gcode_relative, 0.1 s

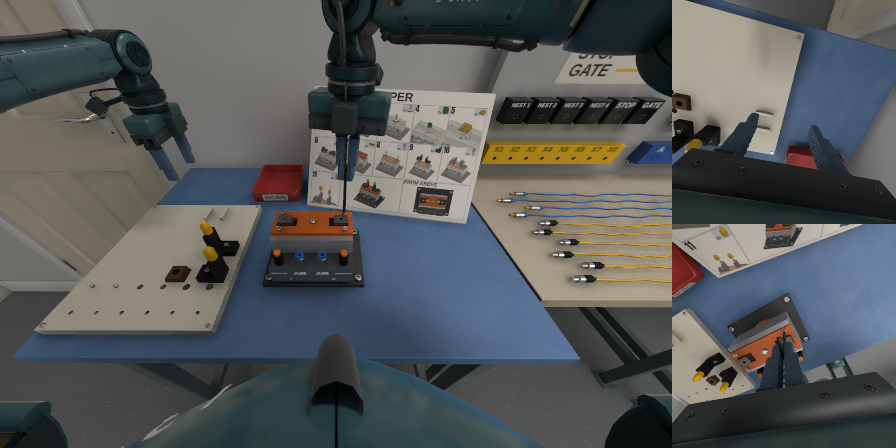R 454 -17 1047, -5 2 -100, -25 -97 -1, 4. L 582 359 989, 1 0 -100, 100 0 1, 69. Base. Head 0 43. Camera 112 0 1245, 73 0 -68, 0 -100 0

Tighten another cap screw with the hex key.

T1 G91 G1 X-1.0 Y-1.4 Z0.0 A0.1 B0.2 C-12.3 S0.0
